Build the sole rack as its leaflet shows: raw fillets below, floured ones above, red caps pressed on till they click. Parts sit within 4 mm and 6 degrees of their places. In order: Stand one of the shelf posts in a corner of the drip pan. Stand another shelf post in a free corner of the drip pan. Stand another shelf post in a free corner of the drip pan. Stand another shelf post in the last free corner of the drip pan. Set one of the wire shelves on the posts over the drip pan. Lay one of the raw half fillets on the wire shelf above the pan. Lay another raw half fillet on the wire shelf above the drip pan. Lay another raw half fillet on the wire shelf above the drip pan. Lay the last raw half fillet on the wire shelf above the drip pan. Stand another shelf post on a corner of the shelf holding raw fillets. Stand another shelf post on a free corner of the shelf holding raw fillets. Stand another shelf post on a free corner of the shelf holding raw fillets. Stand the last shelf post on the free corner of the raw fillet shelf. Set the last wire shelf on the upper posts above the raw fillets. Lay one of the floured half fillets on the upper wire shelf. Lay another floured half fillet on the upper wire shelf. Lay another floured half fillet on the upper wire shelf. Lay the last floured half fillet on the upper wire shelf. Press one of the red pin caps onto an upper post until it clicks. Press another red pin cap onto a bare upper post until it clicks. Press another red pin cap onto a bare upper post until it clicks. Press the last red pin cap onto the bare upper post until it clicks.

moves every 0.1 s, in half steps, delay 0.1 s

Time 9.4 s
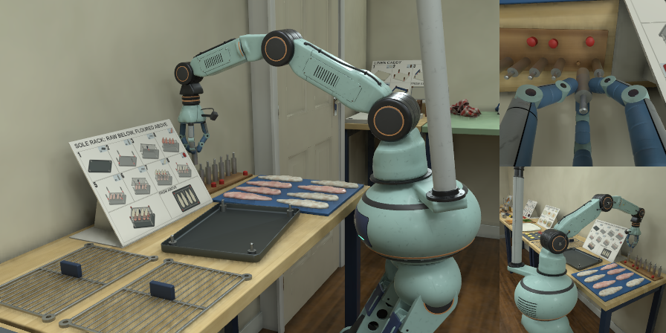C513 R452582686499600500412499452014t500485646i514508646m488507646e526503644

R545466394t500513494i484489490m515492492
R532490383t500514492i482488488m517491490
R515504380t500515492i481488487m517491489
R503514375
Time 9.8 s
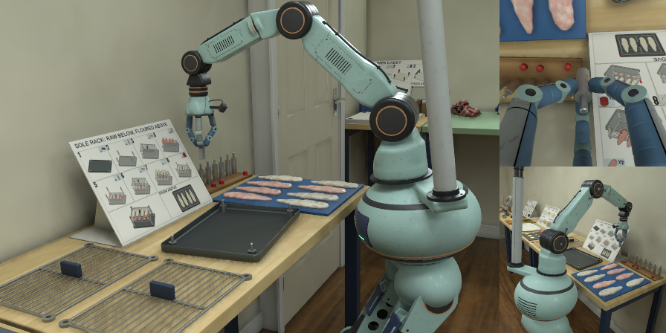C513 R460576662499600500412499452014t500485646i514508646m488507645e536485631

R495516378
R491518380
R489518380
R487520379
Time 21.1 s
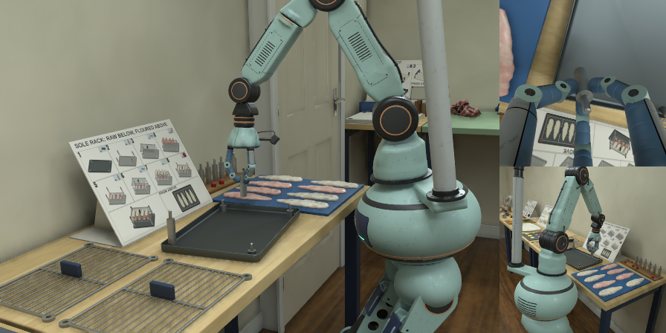C513 R493595619494599490448488415014t500485645i514508646m488507645e554468615

R509496377
R507498375
R505498373
R503496373
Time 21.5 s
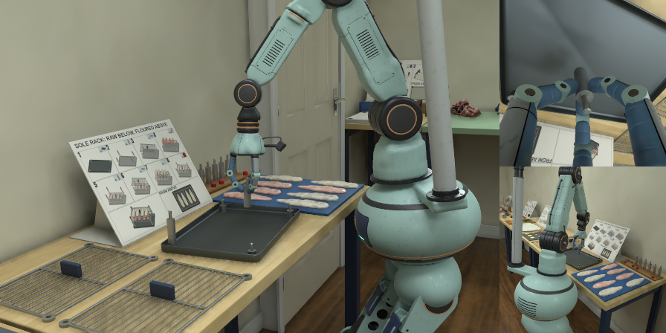C513 R495594592494599490449488415014t500485645i514508646m488507645e557467606

R501496373
R499498374
R499498374
R497496376
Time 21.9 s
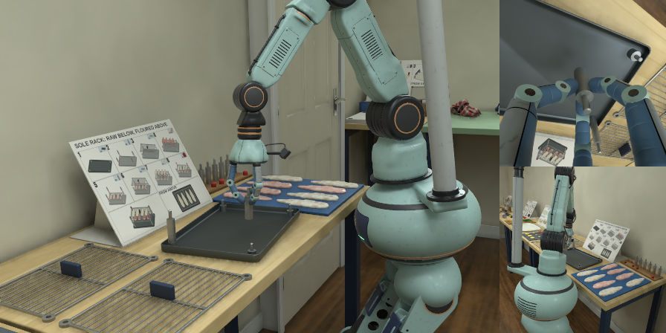C513 R496594565494599490449488415014t500485645i514508646m488507645e556468597

R496496386500500500500
R496498412
R497500440t500513493i480487487m518493490
R497500470t500511495i483489489m515495492
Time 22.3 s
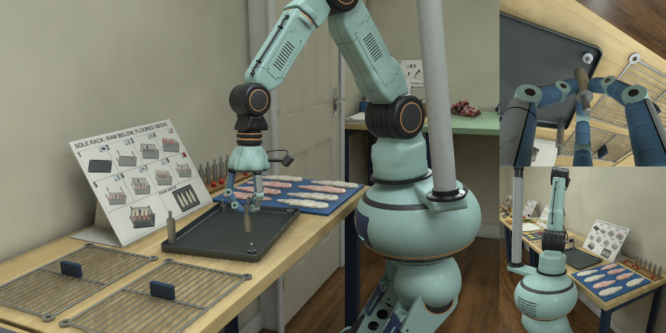C513 R495593543494599490448489415014t500485645i514508646m488507645e553471587

Rt500509496i486490491m512496494
hold
Rm512496494
R500502500498500498500
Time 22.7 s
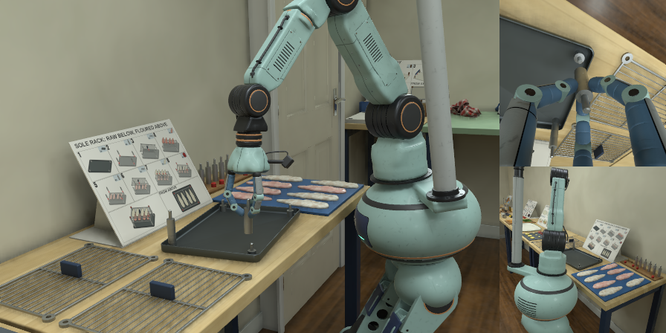C513 R495593540494599490449488415014t500485646i514508646m488507645e552472585

R504516498499500494500
R506530495503500492500
R504528496503500494500
R500520498
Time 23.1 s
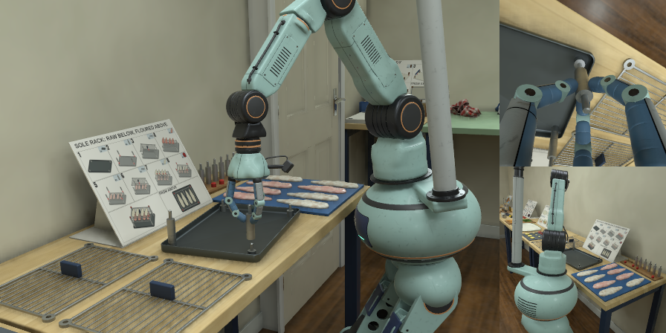C513 R496597540498600491448491415014t500485646i515508646m488507645e549474584

R500516500
R500518500
R500522500
R500524500
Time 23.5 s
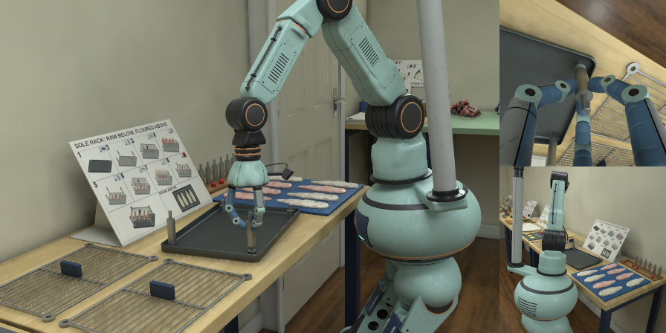C513 R496602540499600491448492415014t500485646i515508646m488507645e547476582

R500514500i485491491
hold
Rt501510495i484491491m513496494
Rt501509495m512496494
Rt501507497i488493494m509497496
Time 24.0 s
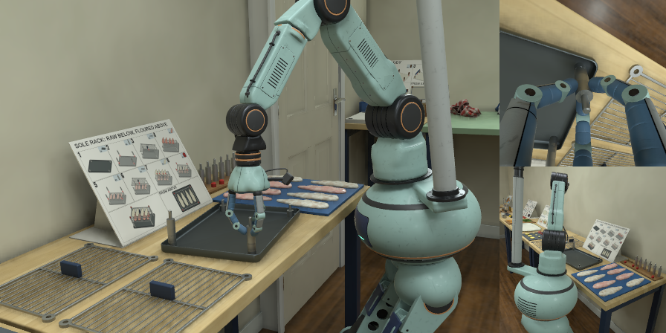C513 R496604540499600491448491415014t500485646i514508646m488508645e546477581

Rt500502499i496498498m503499499
Rt500499500i501500500m499500500
Rt500497500i503501500m497502500
Rt500495500i504502500m496503500
Rt500492500i506504500m492505500
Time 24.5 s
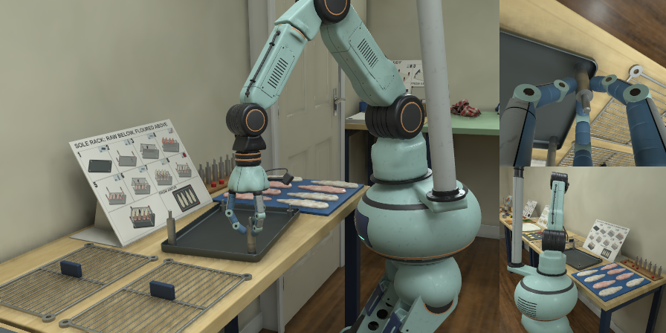C513 R496604540499600491448491415018t500483646i516509647m486508646e546477581

Rm493503501
Ri503502500
hold
hold
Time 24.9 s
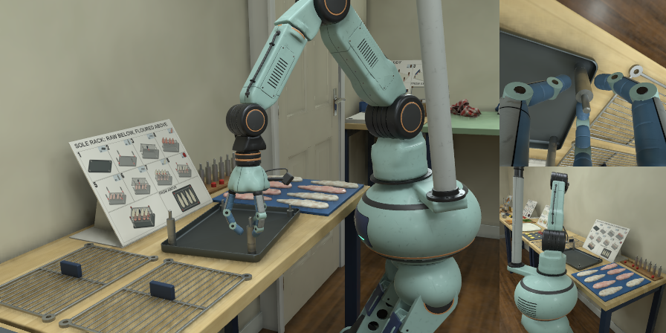C513 R496604540499600491448491415033t500475646i522512647m479512646e546477581

R500498500
R500486500
R500470500
R500448500
R499432508500502500500
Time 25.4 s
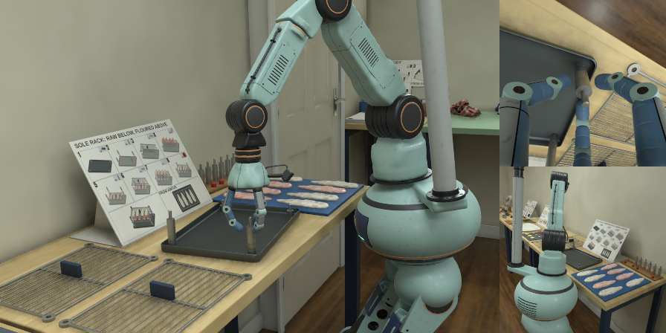C513 R496601540499600491448491415033t500475646i522512647m479512646e547476582

R490442549500508498500
R482462594502516498500
R478478618502522498500
R479486620502522498500
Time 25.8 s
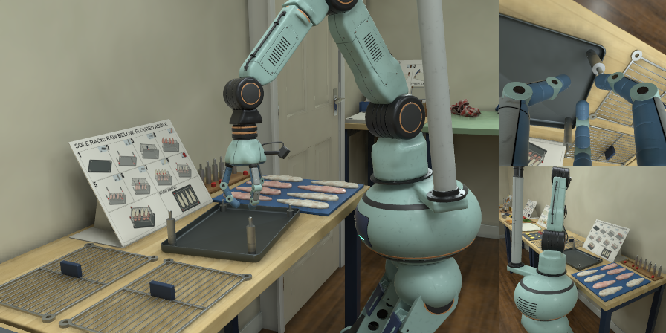C513 R494589550498600491443492418033t500475646i522512647m479512646e553470590

R479492620502522498500
R479494622504522498500
R477494623504524498500
R477494623504524498500
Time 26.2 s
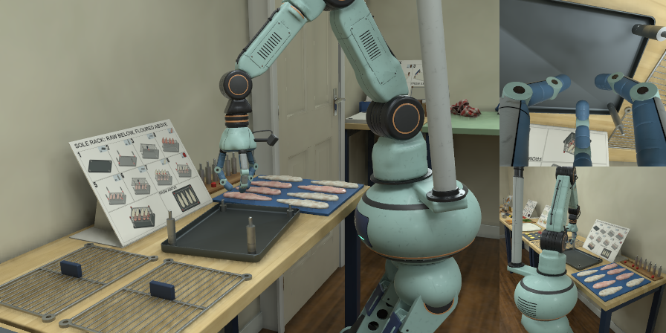C513 R489587577499600492430493429033t500475646i522512647m479512646e555468600

R475494623504522498500
R475496621504522498500
R475498623504522498500
R475498623504522500500
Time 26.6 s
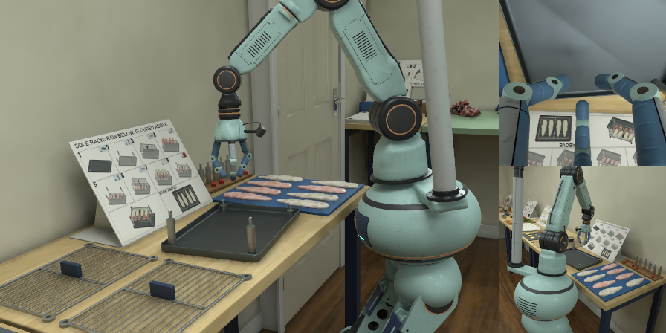C513 R484585603500600493419496442033t500475646i522512647m479512646e554468608

R473500623504524500500
R471500621504524500500
R469504621504522498500
R467504621506522497500
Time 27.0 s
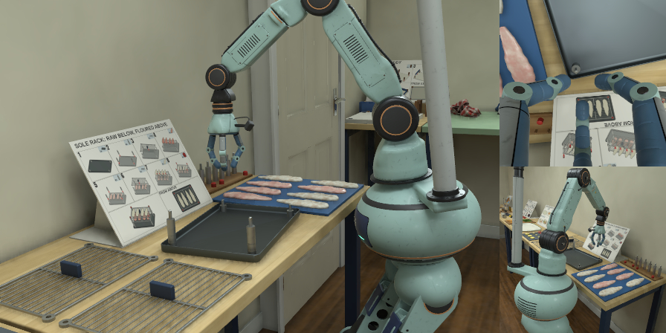C513 R478585630499600494410497457033t500475646i522512647m479512646e549471616

R465506622506522499500
R464508620504522500500
R462512620504524500500
R458514618504524500500
